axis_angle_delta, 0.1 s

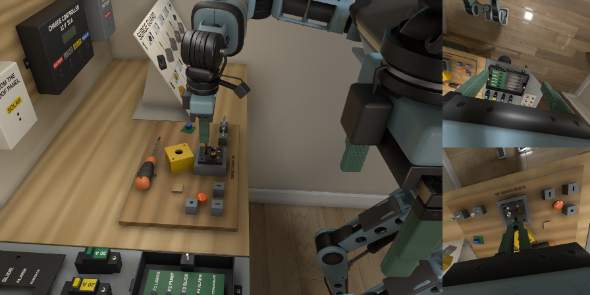R 502 -77 110, -1 1 -100, 5 100 1, 10. L 327 351 351, 0 0 -100, 0 100 0, 110. Base. Camera 468 561 578, -1 -79 -62, -100 -1 2

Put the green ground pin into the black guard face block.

right position: 0.0 0.0 -0.5; gripper: 0.0
base: 0.0 0.0 0.0
